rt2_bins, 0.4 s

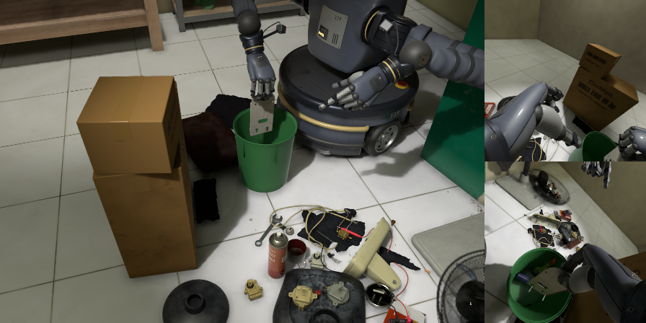R 451 81 349, -1 -4 -100, 19 98 -4, 0, tips 16 39 124, 22 52 125, 6 50 126, -12 51 121, -28 49 109. L 430 339 481, 41 -70 -58, -86 -50 -1, 65, tips 15 8 124, 15 -101 125, 6 -44 74, -10 -40 66, -21 -39 59. Camera 1091 969 1064, -39 -63 -67, -84 54 -2

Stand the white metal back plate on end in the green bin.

0 128 129 66 125 129 128 254 129 128 127 128 129 128 127 129 128 128 127 128 128 128 128 128 128 128 128 128 128 83 128 128 128 128 128 128 128 128 128 128 128 128 128 128 128
